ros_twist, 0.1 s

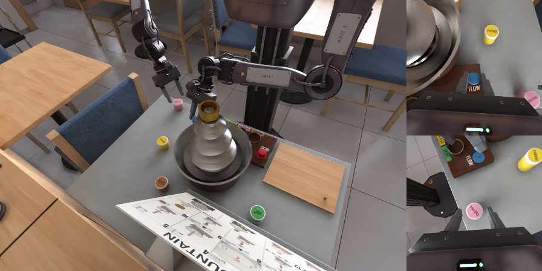R 278 -291 834, 13 40 -91, 95 -30 0, 58. L 355 -136 840, 49 -9 -87, -20 -98 -1, 26. Base. Camera 802 230 1455, -49 -37 -79, -52 85 -8

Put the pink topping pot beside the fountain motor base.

right_twist: {linear: {x: 0.000, y: 0.000, z: 0.000}, angular: {x: 0.00, y: 0.00, z: 0.00}}
right_gripper: {position: 0.058}
left_twist: {linear: {x: -0.003, y: 0.001, z: 0.001}, angular: {x: 0.00, y: 0.00, z: 0.00}}
left_gripper: {position: 0.015}
cmd_vel: {linear: {x: 0.000, y: 0.000}, angular: {z: 0.00}}
